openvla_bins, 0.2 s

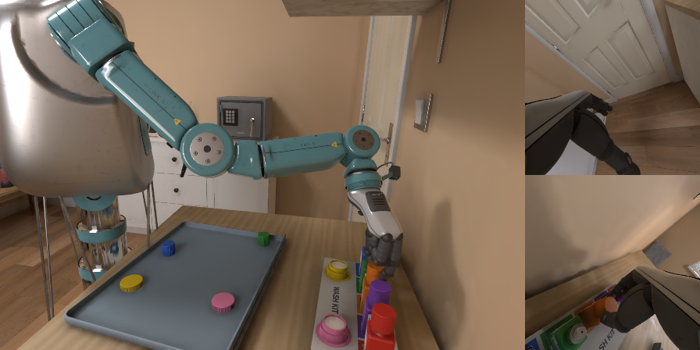R 204 164 550, -2 96 28, 11 28 -95, 12, tips 13 28 124, 18 66 125, 6 45 63. L -284 -6 1326, -2 96 28, -93 9 -37, 96, tips 15 12 123, 21 -106 124, 4 -106 125. Base. Camera 419, 2 -96 -28

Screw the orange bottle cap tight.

128 128 128 128 129 128 0 123 112 136 126 144 136 128 128 128 128 128 128 128 128 128 255 128 128 128 128 128 128 128 128 128 128 128 128
